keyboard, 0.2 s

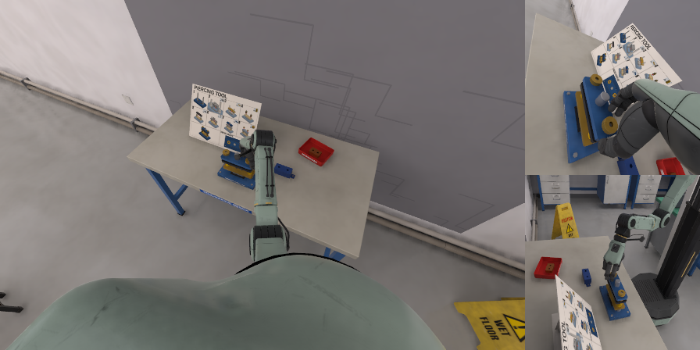R -63 753 635, 0 100 0, -38 0 93, 60, tips 20 17 148, 30 95 150, 8 96 150, -13 48 80. Base. Camera 1713, 0 81 59, 100 0 0

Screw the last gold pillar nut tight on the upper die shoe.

> x10 thumb 0 2 0 index 0 -3 0 middle 0 -3 0
